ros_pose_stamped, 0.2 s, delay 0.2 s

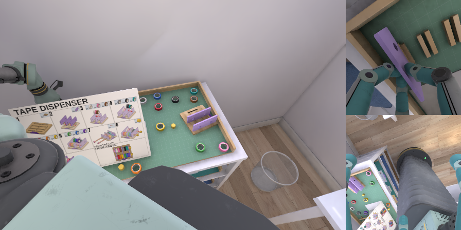R 334 -331 543, 0 0 -100, -99 11 0, 142, tips 0 -82 147, 71 41 147, -71 41 147. L 252 745 74, 0 -1 -100, 69 -72 0, 0, tips 0 10 145, 5 -6 144, -4 -6 144. Base. Head 29 52. Camera 90 39 686, 54 30 -79, 49 -87 0
right_pose: {position: {x: 0.3337, y: -0.3309, z: 0.5435}, orientation: {x: 0.669, y: -0.743, z: -0.002, w: 0.002}}
right_gripper: {position: 0.1421}
right_thumb: {thumb_x: 0.0000, thumb_y: -0.0818, thumb_z: 0.1467}
right_index: {index_x: 0.0707, index_y: 0.0408, index_z: 0.1467}
right_middle: {middle_x: -0.0708, middle_y: 0.0408, middle_z: 0.1467}
left_pose: {position: {x: 0.2523, y: 0.7448, z: 0.0736}, orientation: {x: 0.927, y: 0.374, z: -0.001, w: 0.003}}
left_gripper: {position: 0.0000}
left_thumb: {thumb_x: 0.0000, thumb_y: 0.0096, thumb_z: 0.1452}
left_index: {index_x: 0.0048, index_y: -0.0056, index_z: 0.1438}
left_middle: {middle_x: -0.0043, middle_y: -0.0055, middle_z: 0.1443}
base: {forward: 0.0000, left: 0.0000, turn_left: 0.000}
head: {pan: 0.512, tilt: 0.902}

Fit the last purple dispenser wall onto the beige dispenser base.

right_pose: {position: {x: 0.3331, y: -0.3311, z: 0.5436}, orientation: {x: 0.669, y: -0.743, z: -0.002, w: 0.001}}
right_index: {index_x: 0.0707, index_y: 0.0408, index_z: 0.1468}
right_middle: {middle_x: -0.0707, middle_y: 0.0408, middle_z: 0.1468}
left_pose: {position: {x: 0.2621, y: 0.7308, z: 0.1427}, orientation: {x: 0.935, y: 0.354, z: -0.001, w: 0.003}}
left_gripper: {position: 0.0522}
left_thumb: {thumb_x: 0.0000, thumb_y: -0.0264, thumb_z: 0.1138}
left_index: {index_x: -0.0327, index_y: 0.0189, index_z: 0.0974}
left_middle: {middle_x: 0.0333, middle_y: 0.0189, middle_z: 0.0967}
head: {pan: 0.510, tilt: 0.902}
